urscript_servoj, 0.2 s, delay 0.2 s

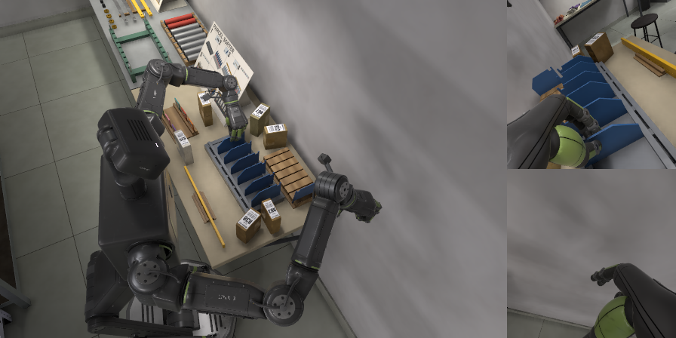R joints 89 24 -59 82 -126 96 -134, 602 -116 375, 0 0 -100, 100 0 0, 96, tips 15 -12 123, 23 106 124, 6 106 125, -10 40 66, -21 39 60. L joints 104 82 -133 77 144 -71 -98, 350 466 107, -12 -11 -99, -30 95 -7, 1, tips 15 -39 124, 24 -55 125, 7 -55 126, -10 -42 56, -22 -42 51. Torso joints 445. Base. Camera 202 -584 1326, 13 58 -81, 98 -21 1
servoj([1.5538, 0.4222, -1.0363, 1.4309, -2.1948, 1.6758, -2.3321]) # right
rq_move(0) # right
set_thumb([0.015, -0.012, 0.123]) # right
set_index([0.023, 0.106, 0.124]) # right
set_middle([0.006, 0.106, 0.125]) # right
set_ring([-0.010, 0.040, 0.066]) # right
set_little([-0.021, 0.039, 0.060]) # right
servoj([1.8194, 1.4355, -2.3209, 1.3380, 2.5193, -1.2349, -1.7031]) # left
rq_move(252) # left
set_thumb([0.015, -0.039, 0.124]) # left
set_index([0.024, -0.055, 0.125]) # left
set_middle([0.007, -0.055, 0.126]) # left
set_ring([-0.010, -0.042, 0.056]) # left
set_little([-0.022, -0.042, 0.051]) # left
set_torso([0.445])
set_base([0.000, 0.000, 0.0000])

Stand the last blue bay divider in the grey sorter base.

servoj([1.5593, 0.4207, -1.0345, 1.4276, -2.1922, 1.6793, -2.3344]) # right
set_ring([-0.010, 0.041, 0.066]) # right
set_little([-0.021, 0.039, 0.059]) # right
servoj([1.8577, 1.4681, -2.2720, 1.3657, 2.4624, -1.2833, -1.6357]) # left
rq_move(213) # left
set_thumb([0.015, -0.032, 0.124]) # left
set_index([0.024, -0.063, 0.125]) # left
set_middle([0.007, -0.063, 0.126]) # left
set_ring([-0.010, -0.041, 0.063]) # left
set_little([-0.022, -0.041, 0.055]) # left
set_torso([0.442])
set_base([0.000, 0.000, -0.0001])
